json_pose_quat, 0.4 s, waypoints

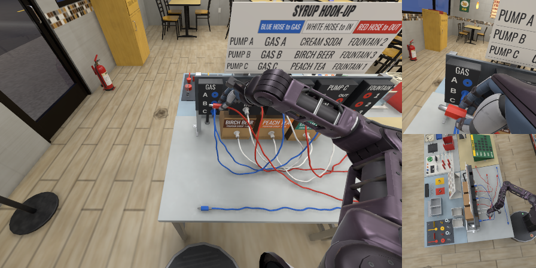R 531 -144 338, 21 48 -85, 95 -32 5, 10, tips 13 25 104, 20 48 106, 5 47 105, -8 35 47, -18 35 43. Base. Head -9 49. Camera 129 -11 663, 65 -10 -75, -15 -99 0
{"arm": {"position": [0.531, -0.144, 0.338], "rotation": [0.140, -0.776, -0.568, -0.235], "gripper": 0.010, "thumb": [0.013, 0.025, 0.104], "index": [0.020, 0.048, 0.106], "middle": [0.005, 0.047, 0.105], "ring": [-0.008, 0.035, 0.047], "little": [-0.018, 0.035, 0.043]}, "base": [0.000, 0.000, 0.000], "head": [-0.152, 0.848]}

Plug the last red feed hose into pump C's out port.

{"arm": {"position": [0.531, -0.147, 0.338], "rotation": [0.141, -0.776, -0.569, -0.235], "gripper": 0.000, "thumb": [0.016, 0.044, 0.098], "index": [0.018, 0.037, 0.102], "middle": [0.005, 0.040, 0.101], "ring": [-0.008, 0.035, 0.048]}, "base": [-0.007, -0.053, -0.002], "head": [-0.152, 0.847]}
